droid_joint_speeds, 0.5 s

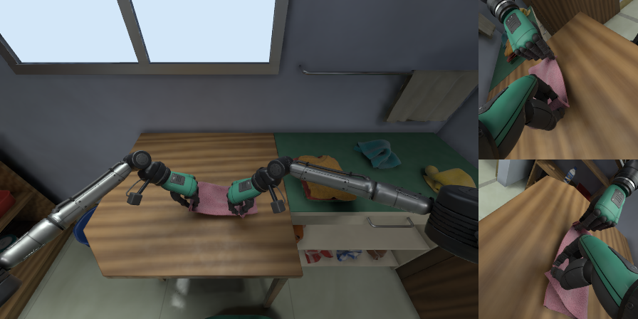R joints 61 34 -85 88 91 -48 -47, 429 -2 821, 0 1 -100, 0 100 1, 0, tips 17 42 122, 16 56 125, 6 45 63, -10 43 56, -22 42 51. L joints 33 41 -40 87 83 -72 -67, 453 164 822, 0 0 -100, -4 100 0, 0, tips 15 -43 121, 16 -59 124, 7 -45 63, -10 -43 56, -22 -41 51. Torso joints 316. Base. Head 0 41. Camera 109 0 1375, 71 0 -70, 0 -100 0

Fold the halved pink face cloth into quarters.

[0.10, 0.11, 0.12, 0.12, -0.01, -0.02, 0.55, 1.00, 0.000, 0.003, -0.001, 0.002, -0.003, -0.001, 0.000, 0.000, 0.000, 0.000, 0.000, 0.000, 0.000, 0.000, 0.000, 0.05, 0.07, 0.14, 0.15, 0.02, -0.01, 0.57, 1.00, 0.000, 0.000, 0.000, 0.000, 0.000, 0.000, 0.000, 0.000, 0.000, 0.000, 0.000, 0.000, 0.000, 0.000, 0.000, 0.000, 0.000, 0.000, 0.000, 0.00, 0.00]
